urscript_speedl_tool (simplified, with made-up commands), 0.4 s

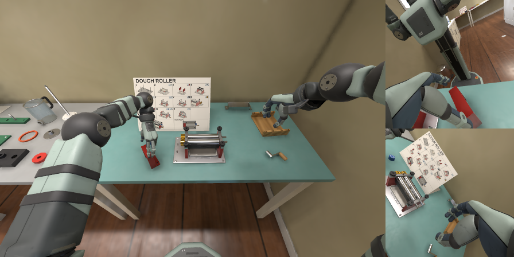R 255 308 341, 0 100 0, -19 0 98, 36, tips 13 15 104, 20 64 105, 5 63 105, -8 34 55. L -204 499 373, -28 94 -19, -57 0 83, 81, tips 13 11 103, 20 -89 104, 5 -90 106, -8 -34 55. Base. Camera 1480, 0 72 70, 100 0 0

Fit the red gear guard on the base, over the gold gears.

right: speedl(in_tool([0.000, 0.000, 0.000, 0.00, 0.00, 0.00]), a=5)
right: rq_move(141)
right: set_thumb([0.000, 0.000, 0.000])
right: set_index([0.000, 0.000, 0.000])
right: set_middle([0.000, 0.000, 0.000])
right: set_ring([0.000, 0.000, 0.000])
left: speedl(in_tool([-0.021, 0.001, 0.058, -0.02, -0.01, -0.01]), a=5)
left: rq_move(0)
left: set_thumb([0.000, 0.000, 0.000])
left: set_index([0.000, 0.000, 0.000])
left: set_middle([0.000, 0.000, 0.000])
left: set_ring([0.000, 0.000, 0.000])
set_base([0.000, 0.000, 0.000])
